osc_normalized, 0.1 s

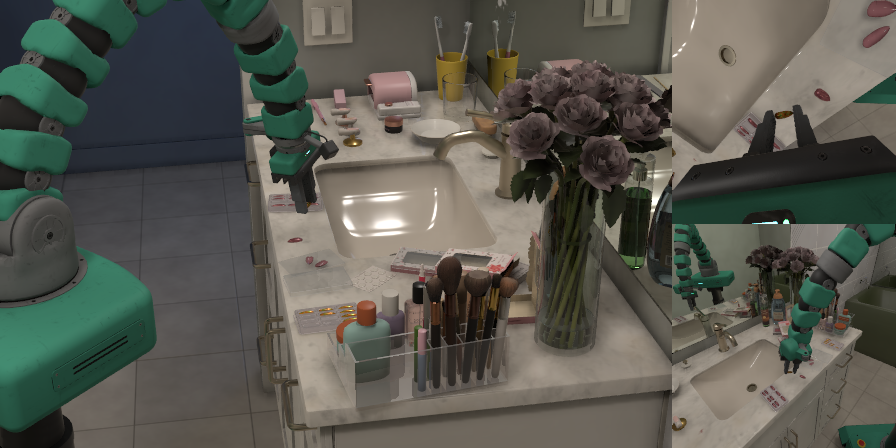R 617 -49 55, 19 -2 -98, -97 -18 -19, 25. Camera -801 -1218 934, 71 55 -45, 60 -80 -3

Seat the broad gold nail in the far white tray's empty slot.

[-0.090, -0.070, 0.020, -0.003, -0.070, -0.066, 0.60]
